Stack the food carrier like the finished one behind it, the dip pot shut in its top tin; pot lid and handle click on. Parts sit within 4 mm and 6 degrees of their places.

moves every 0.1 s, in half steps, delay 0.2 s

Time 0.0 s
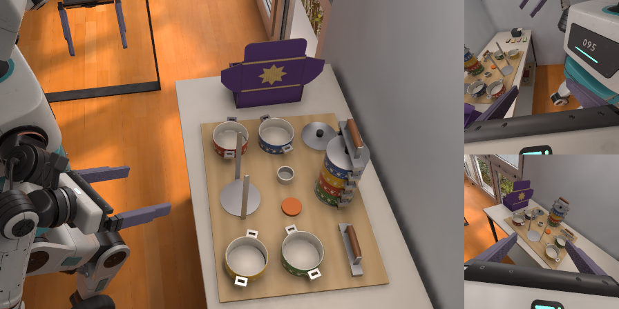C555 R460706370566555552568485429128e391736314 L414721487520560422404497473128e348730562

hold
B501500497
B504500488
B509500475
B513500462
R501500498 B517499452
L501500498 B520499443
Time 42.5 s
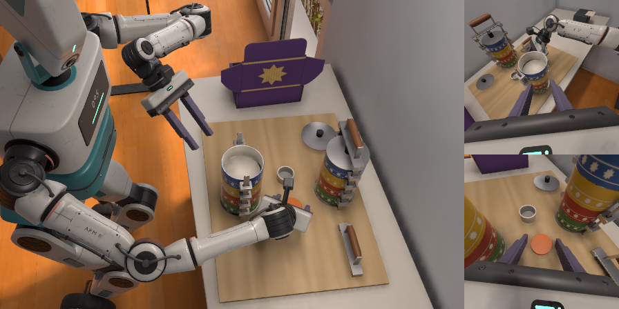C555 R548791411527574561591500459074e457744349 L485742428556571457439500421046e478721520

R500500500500500500460
R500500500500500500460
R500500500500500500460
R500500500500500500490
R500500500500500500490
R500500500500500500490
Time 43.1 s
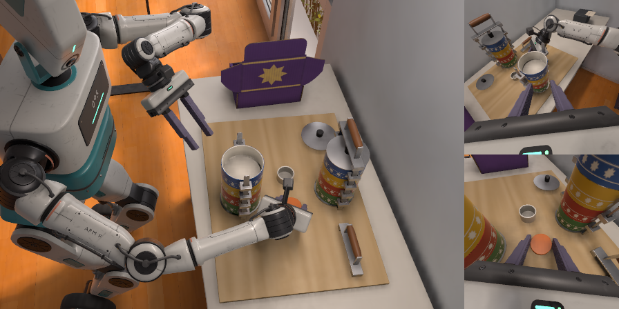C555 R548791411527574561591500459056e457744349 L485742428556571457439500421046e478721520

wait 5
R502482501
R505464507500498500500
R519462527500490500500
R531470550500480500500
R517472569500474500500
R496470580498472499500
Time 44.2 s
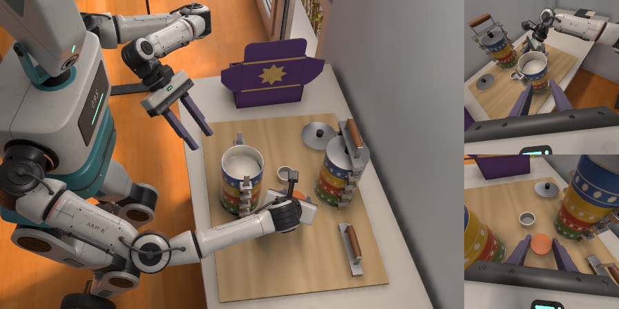C555 R550785415524574563593501464056e460740352 L485742428556571457439501421046e478721520

R474476578498472499500
R458482569498474499500
R464502546500482500500
R480524520
R493526505
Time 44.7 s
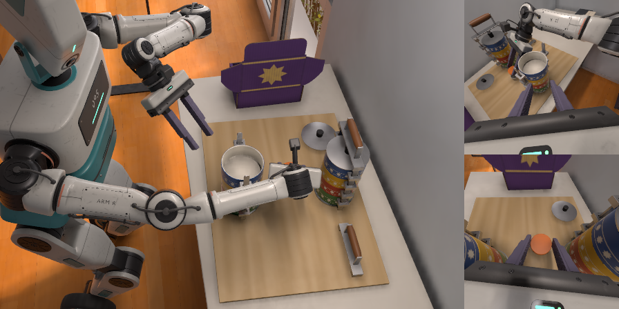C555 R545778435508575566599500489056e467730372 L485742428556571457439500421046e478721520

hold
hold
hold
R502504501
R502508501
R500512500
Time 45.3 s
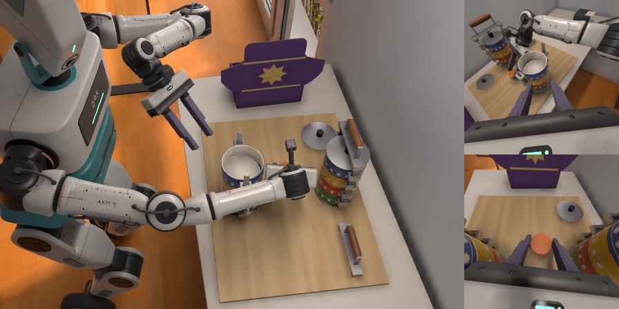C555 R544782436506574567600500490056e467732373 L485742428556571457439500421046e478721520

R500516500
R501520498
R500522500497500500500
R498526499494500500500
R500534497494500500500
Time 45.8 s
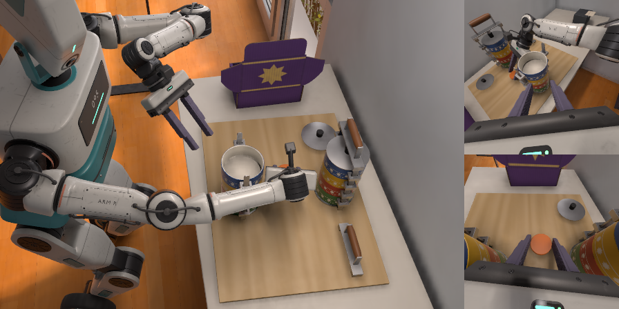C555 R544786436506574567600500490056e467733374 L485742428556571457439500421046e478721520

R500536497
hold
hold
R500516497497500500500
R500500500500500500500
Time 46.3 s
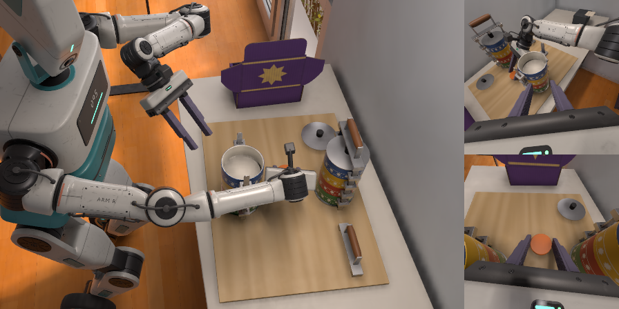C555 R544786437507574567600500491056e467732376 L485742428556571457439501421046e478721520

R500480500
R501456498
R505430491
R510414482
R509406471
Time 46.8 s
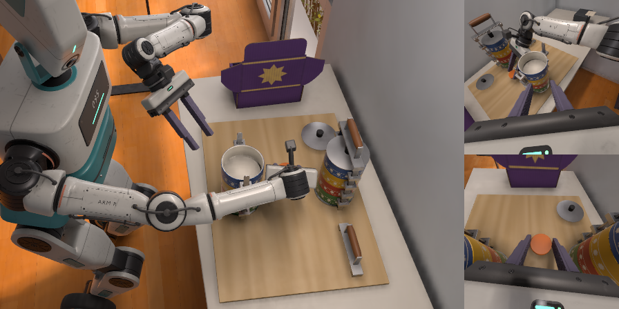C555 R544782436507574566600500491056e467732373 L485742428556571457439500421046e478721520

R503406466
R490406465
R476408467
R460414469500498500500
R449418473e485500443
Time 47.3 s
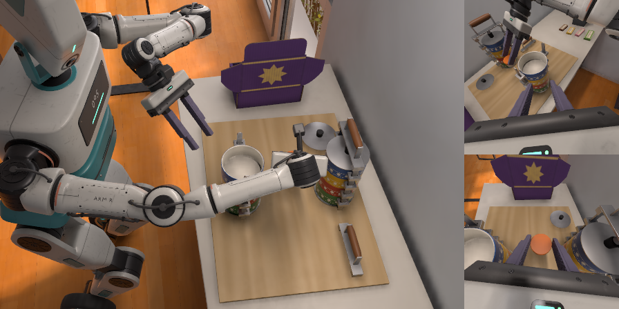C555 R545757429507574566600499491056e468720368 L485742428556571457439500421046e478721520

R438422477e484500442
R430430481
R425436484
R421446486
R421480488
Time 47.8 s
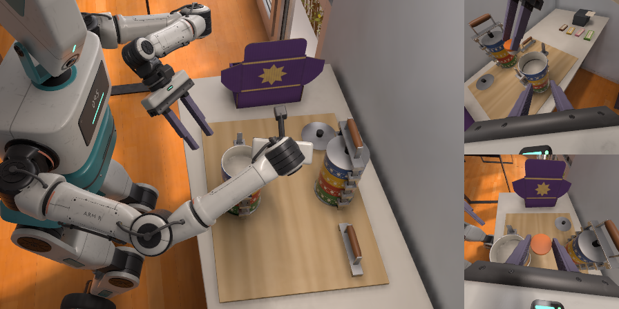C555 R531735422507575566600499491056e464718351 L485742428556571457439500421046e478721520

R427520491
R451558496
R477580499
R492576501
R498552499
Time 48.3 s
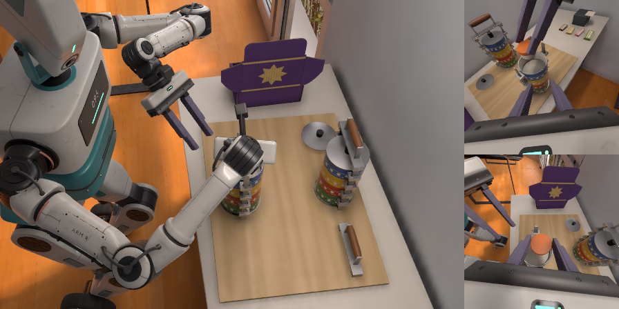C555 R512734419507575566600499491056e456725337 L485742428556571457439500421046e478721520

R500526500500498500500
hold
hold
R500500500
hold
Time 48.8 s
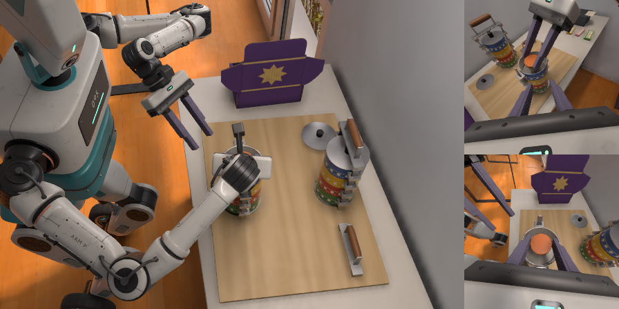C555 R511746419506574567600499492056e454732335 L485742428556571457439500421046e478721520

R500504500
R500508500
R500514500
R500518500
R500522500
R500520500
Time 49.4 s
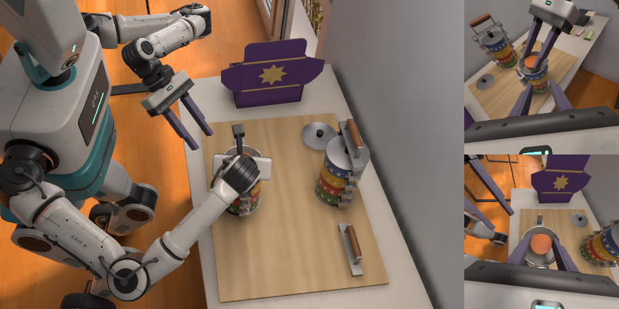C555 R511747419506574567600499492056e453733335 L485742428556571457439500421046e478721520

R500512500
R500504500500500500510
R500504500500500500506
hold
hold
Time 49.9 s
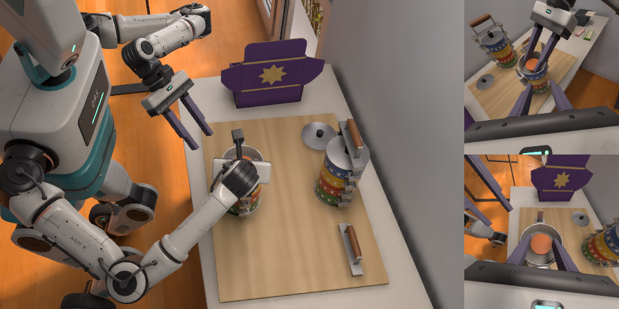C555 R511751419506574567600499492056e452734334 L485742428556571457439500421046e478721520

hold
hold
hold
hold
R501478498500508500500
R504454498500516500500 L502500501
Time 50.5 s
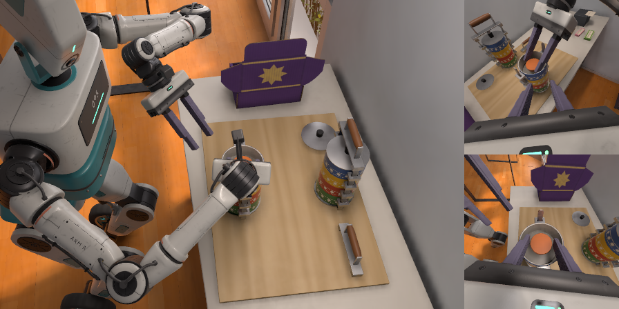C555 R511751419506574567600499492062e452735334 L485742428556571457439500421046e478721520

R514436496501526498500 L517502511500496500500
R525430492501532498540 L536506525500488500500
R543446483501536498540 L552512544500480500500
R560470472501536498540 L562516560501474498500
R579500462503536500540 L571518568501468498500
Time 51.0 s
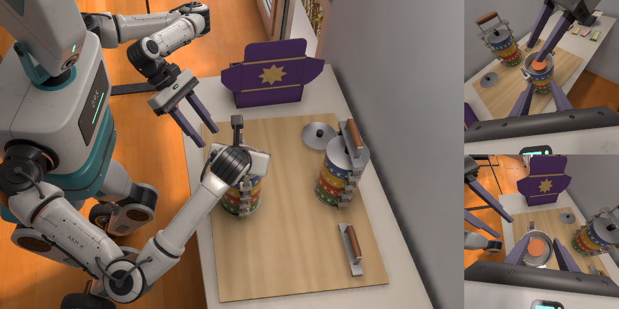C555 R515737417520574565596499471062e453729333 L491743432559571460444500417046e477721523

R593518455501536498540 L576520569498466499500
R598528452500538500526 L580522567498464499500
R595528452501538498500 L582524564501464498500
R594530451501536498500 L585526558501466498500
R592532449501536498500 L586526554500466497500
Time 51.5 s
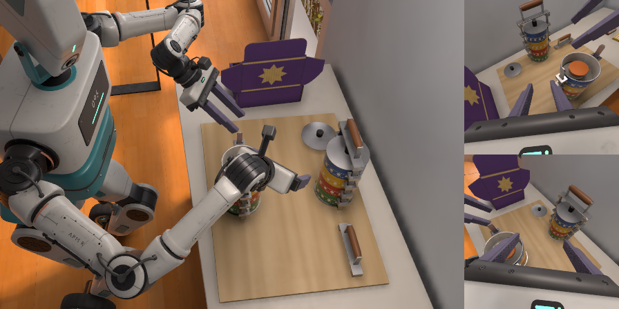C555 R538739406541573554580499440118e454726334 L511748450568570480471500404046e472725534

R589534450500538497500 L585528548500464497500
R586536447500538497500 L585528542501464498500
R583538444500538497500 L585532535501466498500
R578544445500538497500 L586534528500466497500
R569550443501536498500 L587538518500466497500e521494453
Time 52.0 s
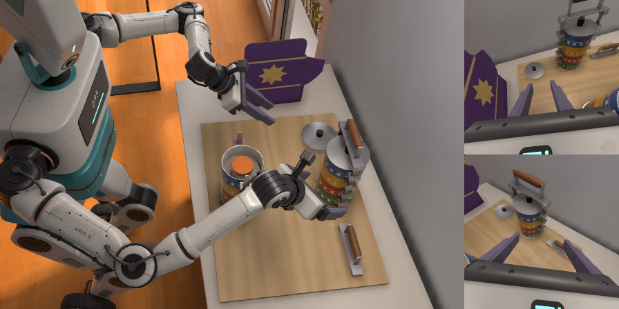C555 R562748392558572538555499417118e457726339 L534756463571570504504502400046e472728533

R560560441501536498500 L587540508500466497500e525484442
R541574454500536497500 L587542502500466497500e525490427
R522584471500536497500 L581548500498466499500e523490417
R509574484501528498500 L571554505500468497500e516498419
R502552494501518498500 L559556510500470497500e509502424
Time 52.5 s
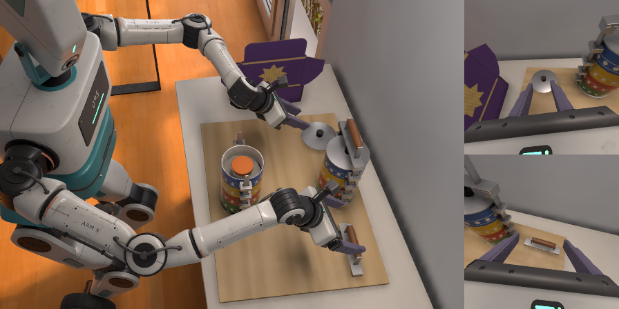C555 R577765378568571517524500403118e461729346 L558768468567569527537502407046e478728518

R500526500498510499500 L542548512498478496500e505500444
L528532510498486496500
R499500502500500500500 L513518503498494499500
hold
L500500497
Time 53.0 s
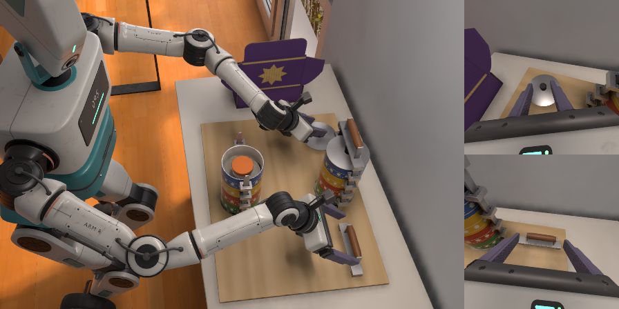C555 R578774377570570508512500401118e460735347 L570780472561568542556501417046e480727500

hold
L502502501
L509518505
L517534511
L519540511
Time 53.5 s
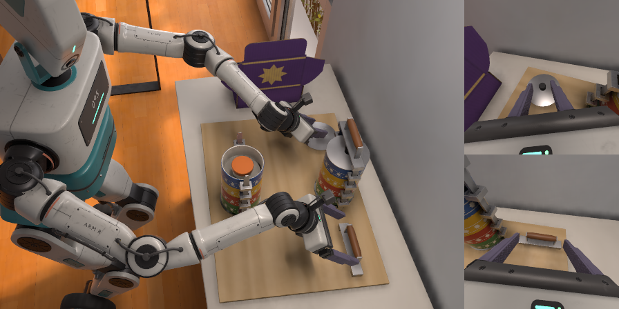C555 R578774377570571508512500401118e460735347 L571781471561568541556500417046e480728500

L518534510
L510520506e500500494
hold
hold
L500502500500500500460
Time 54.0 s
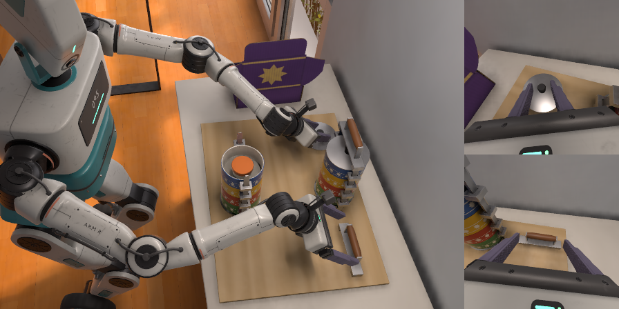C555 R578774377570571508512500401118e460735347 L575788474561568541556500417046e480731497

L500502500500500500460
L500502500499500502460
hold
hold
L500502500500500500471
hold
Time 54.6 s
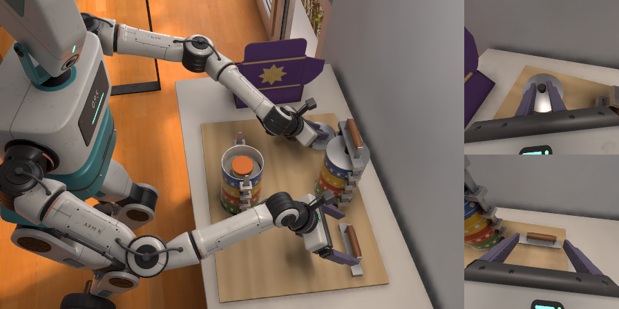C555 R578774377570571508512500401118e460735347 L575788474561568541556500417021e480730497

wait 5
L497480497
L492458494500502500500
L483440480500510500500
L467438467500520500500
L455432457500526500500
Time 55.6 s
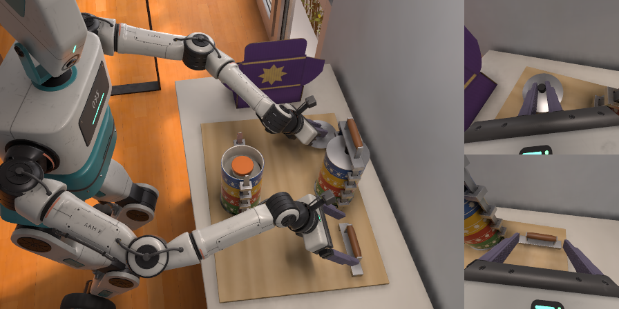C555 R578775377570571508512500401118e460735347 L574784473561568540555500417020e480728499

L449428449500530500500
L444428445500530500500
L444430445502530501500
L443430444502530501500
L442432441500530500500
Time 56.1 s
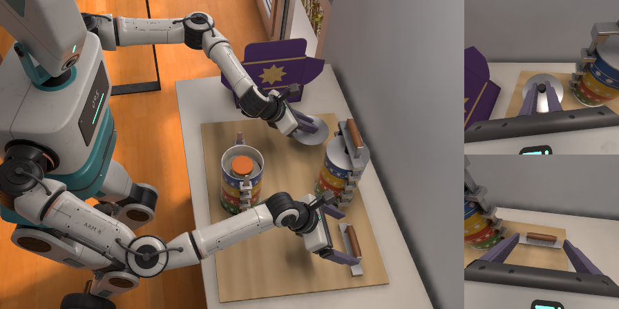C555 R578774377570571508512500401118e460735347 L562766461569568524534500406020e480720511

L440434441500530500500
L440434441500532500500
L438436440499532502500
L436440439499530502500
L433444436500530500500
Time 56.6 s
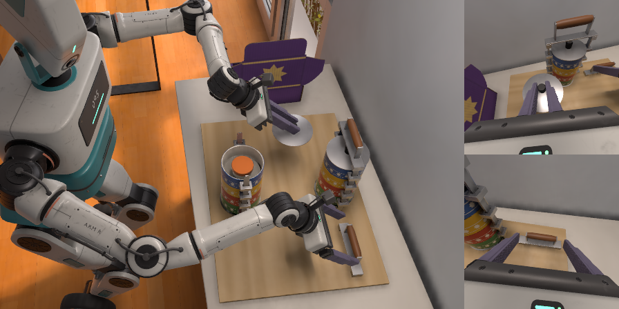C555 R578774377570571508512500401118e460735347 L546748446573568504505500400020e479712516

L432446435500530500500
L431448437500530500500
L431452437500532500500
L435460440500532500500
L443478447500530500500
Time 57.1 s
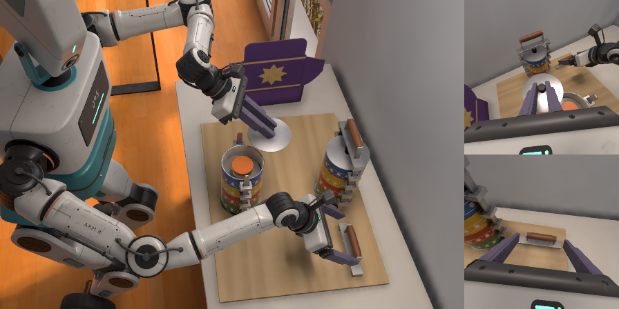C555 R578774377570571508512500401118e460735347 L527732429571568483476500403020e479705513

L455520460500520500500e502504491
L468558473
L483564486499502502500
L494550495
L500526500
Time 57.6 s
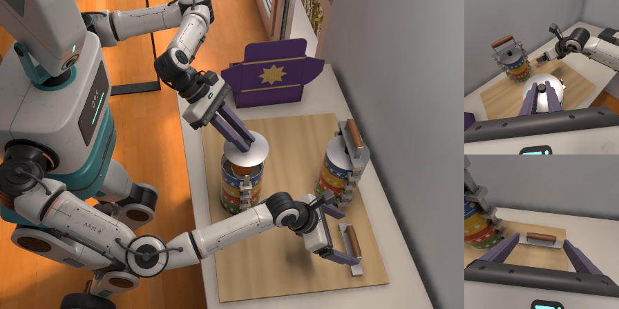C555 R578774377570571508512500401118e460735347 L513733416566568469457501410020e480704510

L500508500
hold
hold
L499504502
L499506502
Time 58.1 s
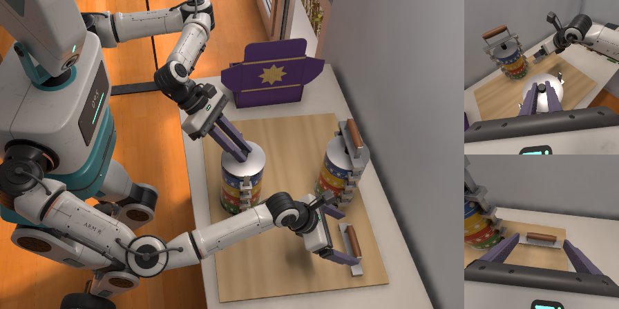C555 R578774377570571508512500401118e460735347 L513740415566568468456500410020e480708510

L500510500
L500514500
L500516500
L500514500
L500508500
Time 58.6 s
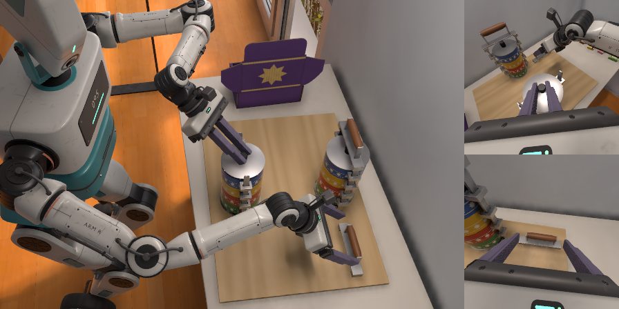C555 R578774377570571508512500401118e460735347 L512743416566568468456500410020e480710510

L500504500500500500516
hold
hold
hold
hold
hold
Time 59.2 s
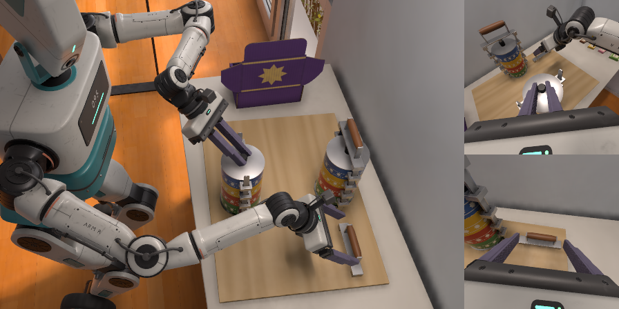C555 R578774377570571508512500401118e460735347 L512744415566568468456500410030e480711510

hold
hold
R510516501 L489488507
R520532501 L474470515
R524542502 L461450528
R526542503 L455436538500500500540
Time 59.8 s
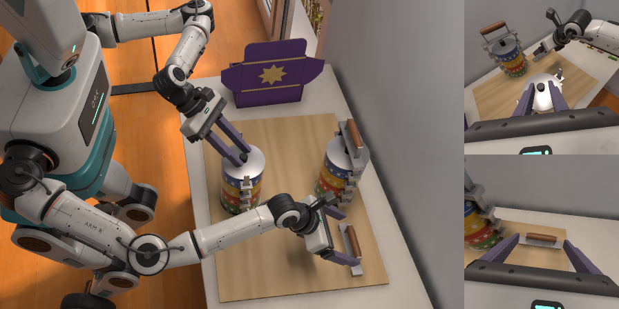C555 R580777377570571508512500401118e460735348 L511742416566568468456500410036e480710511

R523538504 L460430550500506500540
R519530503500500500460 L470432561500510500540
R510518501500500500460 L486440572500514500540
R503506500498500499460 L500446581500518500540
L509454586500518500540
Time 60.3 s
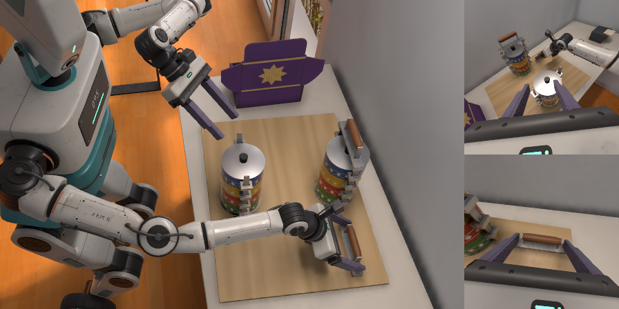C555 R585787377570571509512500401118e464735359 L501725429564568464452500412074e477703520

R500500500500500500460 L512460588500518500540e443512599
R500500500500500500490 L514466590500518500524
R500500500500500500490 L514472592500518500500
R500500500500500500490 L514480590503518500500
L513484584501518498500
